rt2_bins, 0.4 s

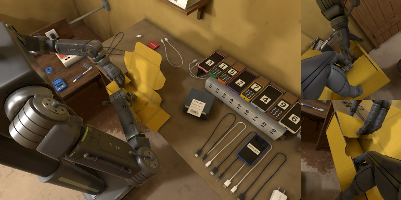R 332 -43 870, -10 -7 -99, 71 69 -12, 81, tips 13 -10 103, 18 89 104, 3 90 104, -11 90 102, -23 88 86. L 357 84 926, 3 -4 -100, -14 99 -5, 49, tips 13 -10 105, 17 -73 105, 4 -70 104, -11 -71 103, -23 -72 92. Base. Camera 167 -533 1668, 29 46 -84, 77 -64 -9

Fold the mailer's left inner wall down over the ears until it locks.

0 132 136 129 128 127 115 28 128 128 128 128 128 128 128 128 128 128 128 128 128 128 128 138 133 131 128 128 114 153 128 125 128 127 130 128 128 129 127 128 132 128 128 132 128 128 128 128
